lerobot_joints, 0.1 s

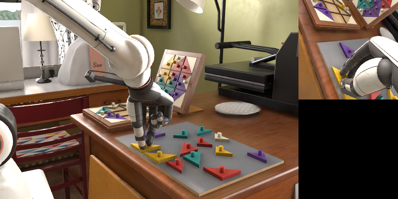R joints 4 -13 140 40 43 -98, 451 94 40, 2 2 -100, 70 71 2, 3, tips 21 55 177, 34 78 179, 9 80 178, -14 57 93, -30 56 84. Torso joints 370. Camera 89 -664 371, 44 87 -24, 89 -45 0
{"j1.pos": 3.9, "j2.pos": -13.1, "j3.pos": 140.2, "j4.pos": 39.9, "j5.pos": 43.2, "j6.pos": -98.0, "grip.pos": 2, "thumb_x.pos": 21.2, "thumb_y.pos": 54.6, "thumb_z.pos": 176.8, "index_x.pos": 33.9, "index_y.pos": 78.5, "index_z.pos": 178.6, "middle_x.pos": 9.1, "middle_y.pos": 79.9, "middle_z.pos": 178.0, "ring_x.pos": -13.8, "ring_y.pos": 57.2, "ring_z.pos": 93.0, "little_x.pos": -30.4, "little_y.pos": 55.7, "little_z.pos": 84.0, "t1.pos": 370.0}

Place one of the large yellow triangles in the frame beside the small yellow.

{"j1.pos": 3.9, "j2.pos": -13.9, "j3.pos": 140.1, "j4.pos": 39.1, "j5.pos": 44.0, "j6.pos": -97.2, "grip.pos": 0, "thumb_x.pos": 22.1, "thumb_y.pos": 63.4, "thumb_z.pos": 174.1, "index_x.pos": 32.8, "index_y.pos": 71.9, "index_z.pos": 176.5, "middle_x.pos": 8.1, "middle_y.pos": 75.3, "middle_z.pos": 176.1, "ring_x.pos": -13.8, "ring_y.pos": 56.9, "ring_z.pos": 89.6, "little_x.pos": -29.6, "little_y.pos": 56.7, "little_z.pos": 80.5, "t1.pos": 369.8}
